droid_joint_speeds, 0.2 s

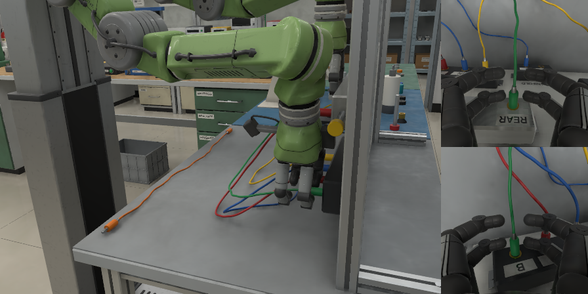R joints 11 30 9 56 153 120 41, 594 -235 85, -1 25 -97, 3 97 25, 23, tips 18 -19 131, 18 20 131, -18 20 131, -18 -20 131. L joints -22 28 34 44 129 135 62, 595 -3 205, 0 1 -100, -3 100 1, 23, tips 18 19 130, 18 -20 130, -18 -20 130, -18 20 130. Torso joints 813. Base. Camera 719 -853 395, -38 86 -33, 92 39 -5

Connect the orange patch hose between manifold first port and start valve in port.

[0.04, -0.54, 0.38, 0.59, -0.38, 0.59, -0.02, 0.82, 0.000, 0.000, 0.000, 0.000, 0.000, 0.000, 0.000, 0.000, 0.000, 0.000, 0.000, 0.000, -0.08, -0.50, 0.59, 0.21, -0.43, 0.58, -0.14, 0.82, 0.000, 0.000, 0.000, 0.000, 0.000, 0.000, 0.000, 0.000, 0.000, 0.000, 0.000, 0.000, 0.000, 0.000, 0.000, 0.00]
